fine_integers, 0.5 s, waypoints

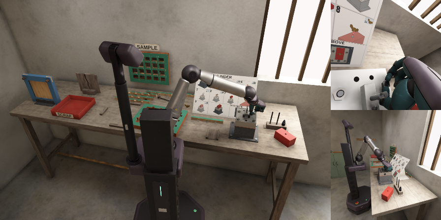R 330 -539 134, 1 0 -100, 68 -74 1, 4, tips 16 34 106, 18 62 109, 6 45 63, -10 43 56, -22 42 51. Base. Camera -972 -184 1055, 81 13 -57, 12 -99 -5
33035,-53929,13429,29226,11374,181,395,1582,3446,10615,1825,6170,10855,650,4511,6257,-1006,4337,5563,-2192,4201,5065,0,0,0

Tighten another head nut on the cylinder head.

33094,-54123,13299,28547,12977,83,960,1575,2960,10648,1821,6573,10881,652,4428,6312,-1020,4365,5549,-2100,4063,5187,11,-1,3
